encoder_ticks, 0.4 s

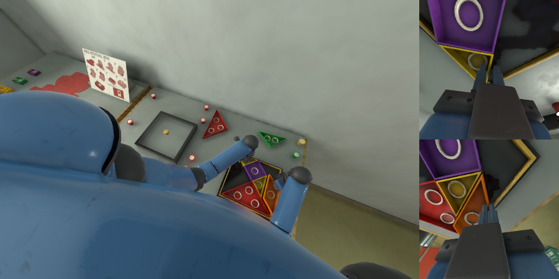R joints 5 -8 113 0 -105 -50, 379 -243 64, 0 0 -100, 71 -71 0, 2. L joints -32 15 80 0 -95 -103, 463 -21 33, 0 0 -100, -71 71 0, 16. Torso joints 722. Base. Camera 91 27 850, 45 20 -87, 41 -91 0
2109,1953,3337,2049,853,1475,2,1688,2219,2959,2048,965,874,16,722,0,0,2048

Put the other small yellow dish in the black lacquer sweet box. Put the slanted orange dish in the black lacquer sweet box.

2109,1954,3337,2049,852,1475,0,1700,2222,3004,2051,916,893,21,722,0,0,2048
